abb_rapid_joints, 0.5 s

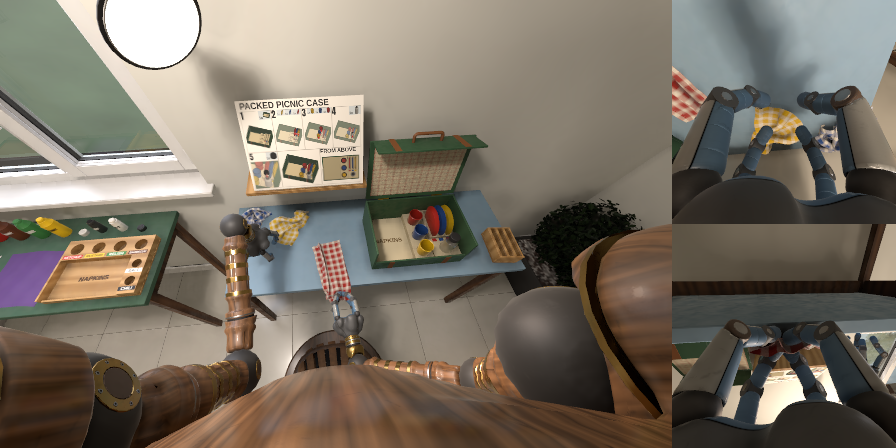R joints -67 -24 -6 72 -102 -71 87, 372 -68 -6, 99 9 -11, 1 71 71, 9, tips 0 -19 177, 13 -2 171, -2 9 171, -7 -3 169. L joints 34 0 -31 108 6 -96 -64, 583 242 117, 21 -9 -97, -46 87 -18, 60, tips 0 39 179, 40 0 179, 0 -40 179, -40 0 179. Torso joints 555. Base. Camera 101 -8 1006, 54 -7 -84, -13 -99 0
T_ROB_R: MoveAbsJ [-67.2,-23.5,-6.3,72.4,-102.0,-71.0,86.5], vmax, fine, tool0;
T_ROB_R: g_MoveTo 9.0;
T_ROB_R: Set_thumb [0.0,-19.4,176.9];
T_ROB_R: Set_index [12.8,-1.9,171.4];
T_ROB_R: Set_middle [-2.1,9.2,171.0];
T_ROB_R: Set_ring [-6.5,-3.4,169.1];
T_ROB_L: MoveAbsJ [34.3,-0.3,-30.7,108.2,6.0,-96.3,-63.7], vmax, fine, tool0;
T_ROB_L: g_MoveTo 59.5;
T_ROB_L: Set_thumb [0.0,39.2,179.3];
T_ROB_L: Set_index [39.7,0.2,178.6];
T_ROB_L: Set_middle [-0.3,-39.9,178.9];
T_ROB_L: Set_ring [-39.8,0.1,178.8];
Set_torso [554.7];
Set_base [0.0,0.0,0.0];

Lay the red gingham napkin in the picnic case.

T_ROB_R: MoveAbsJ [-67.0,-23.6,-6.9,72.4,-102.0,-71.7,86.3], vmax, fine, tool0;
T_ROB_R: g_MoveTo 0.3;
T_ROB_R: Set_thumb [0.0,-7.4,171.1];
T_ROB_R: Set_index [4.7,0.3,168.2];
T_ROB_R: Set_middle [0.0,1.7,167.5];
T_ROB_R: Set_ring [-1.9,-0.2,168.0];
T_ROB_L: MoveAbsJ [34.3,-0.2,-30.7,108.3,6.1,-96.5,-63.6], vmax, fine, tool0;
T_ROB_L: g_MoveTo 59.7;
T_ROB_L: Set_thumb [0.0,38.9,179.3];
T_ROB_L: Set_index [39.8,0.2,178.6];
T_ROB_L: Set_middle [-0.3,-40.0,178.9];
T_ROB_L: Set_ring [-40.0,0.1,178.8];
Set_base [0.3,-0.1,0.0];
